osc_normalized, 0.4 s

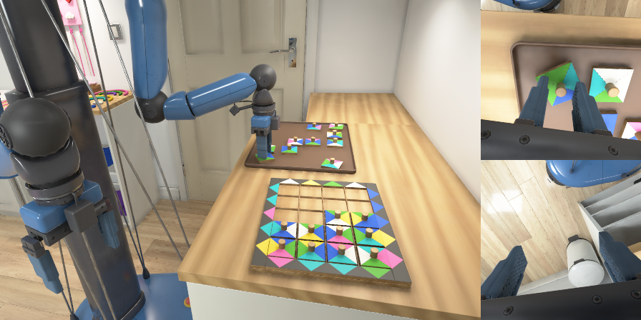R 258 -239 84, 0 0 -100, 0 100 0, 94. L 297 351 30, 0 0 -100, -13 99 0, 33. Base. Camera 672 -436 430, -46 77 -44, 87 48 -5

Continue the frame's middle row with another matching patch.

[0.000, 0.000, 0.000, 0.000, 0.000, 0.000, -1.00, 0.000, 0.000, -0.035, 0.000, 0.000, 0.000, 0.85, 0.000, 0.000, 0.000]
